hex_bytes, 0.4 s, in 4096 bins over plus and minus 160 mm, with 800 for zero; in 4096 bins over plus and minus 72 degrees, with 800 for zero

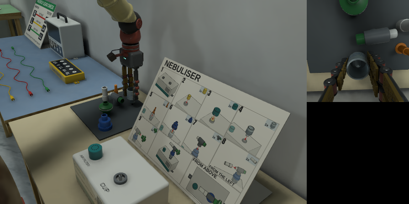R -80 485 942, 0 100 -1, -59 1 81, 40. Camera 550, 1 49 87, 100 -1 0

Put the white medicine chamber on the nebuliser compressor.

A6F49A589800800800C44
